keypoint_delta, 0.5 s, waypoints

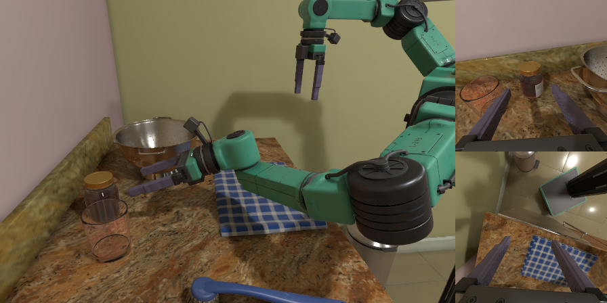R 238 182 859, 0 100 0, 33 0 -94, 80. L -185 309 542, -94 34 1, 1 0 100, 80. Camera 401, 0 40 92, 100 -1 0

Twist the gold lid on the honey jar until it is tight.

R499500500 L503498501499501499500501499
